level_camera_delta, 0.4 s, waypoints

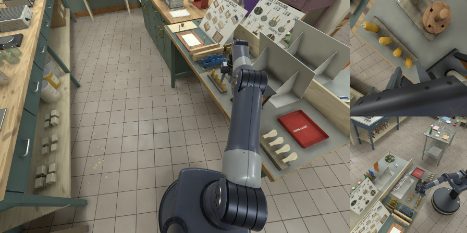R 322 638 680, -1 100 0, 99 1 -10, 40. Base. Camera 1590, 0 84 54, 100 0 0

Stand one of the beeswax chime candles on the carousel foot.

R500540501500500500500
